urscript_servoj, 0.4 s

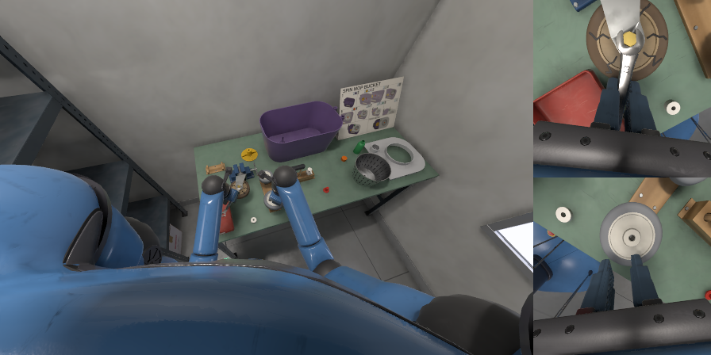R joints -37 10 109 0 -111 140, 420 39 153, 11 8 -99, 97 -24 9, 24. L joints 8 -13 123 5 -94 162, 408 240 108, 29 -6 -96, -19 -98 0, 13. Torso joints 672. Base. Camera 97 15 853, 51 11 -85, 21 -98 0
servoj([-0.6421, 0.1726, 1.8991, -0.0014, -1.9388, 2.4512]) # right
rq_move(190) # right
servoj([0.1377, -0.2230, 2.1538, 0.0950, -1.6474, 2.8327]) # left
rq_move(218) # left
set_torso([0.672])
set_base([0.000, 0.000, 0.0000])

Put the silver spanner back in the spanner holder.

servoj([0.1511, -0.2288, 2.1583, 0.1072, -1.6504, 2.7910]) # left
rq_move(255) # left
set_base([0.000, 0.000, 0.0002])
